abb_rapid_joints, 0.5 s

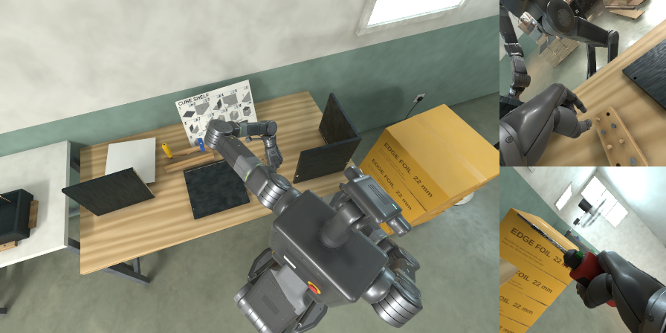R joints 42 6 -86 75 -32 -94 102, 522 -32 830, 57 -28 -77, 72 -29 63, 0, tips 16 38 119, 20 51 122, 5 44 119, -12 47 120, -28 61 109. L joints 44 88 -75 96 121 -74 -121, 238 442 867, 0 0 -100, 43 90 0, 6, tips 15 -31 125, 16 -61 125, 6 -43 75, -10 -40 66, -21 -39 59. Torso joints 358. Base. Camera -295 1 2033, 34 38 -86, 73 -69 -2
T_ROB_R: MoveAbsJ [42.1,6.2,-86.1,75.5,-31.7,-93.7,102.3], vmax, fine, tool0;
T_ROB_R: g_MoveTo 0.0;
T_ROB_R: Set_thumb [15.7,37.8,118.8];
T_ROB_R: Set_index [20.0,51.3,122.2];
T_ROB_R: Set_middle [5.0,43.8,119.5];
T_ROB_R: Set_ring [-11.9,47.4,120.4];
T_ROB_R: Set_little [-27.9,61.0,109.0];
T_ROB_L: MoveAbsJ [44.2,87.9,-75.1,96.0,121.4,-74.4,-121.4], vmax, fine, tool0;
T_ROB_L: g_MoveTo 6.3;
T_ROB_L: Set_thumb [15.2,-31.1,124.6];
T_ROB_L: Set_index [15.9,-61.4,125.2];
T_ROB_L: Set_middle [6.3,-43.4,74.6];
T_ROB_L: Set_ring [-10.3,-39.9,66.0];
T_ROB_L: Set_little [-21.1,-39.4,59.0];
Set_torso [358.2];
Set_base [0.0,0.0,0.0];

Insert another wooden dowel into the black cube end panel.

T_ROB_R: MoveAbsJ [42.1,6.2,-85.9,75.7,-31.6,-93.8,102.2], vmax, fine, tool0;
T_ROB_R: Set_thumb [15.8,65.9,105.8];
T_ROB_R: Set_index [19.1,32.7,113.9];
T_ROB_R: Set_middle [5.0,43.1,118.6];
T_ROB_R: Set_ring [-11.4,47.0,120.4];
T_ROB_R: Set_little [-26.4,58.6,108.6];
T_ROB_L: MoveAbsJ [42.6,85.9,-76.1,93.4,121.0,-73.4,-123.5], vmax, fine, tool0;
T_ROB_L: Set_thumb [15.3,-30.8,123.9];
T_ROB_L: Set_index [15.8,-62.3,125.4];
T_ROB_L: Set_middle [6.5,-43.4,74.7];
T_ROB_L: Set_ring [-10.4,-40.4,65.3];
T_ROB_L: Set_little [-21.4,-39.4,59.3];
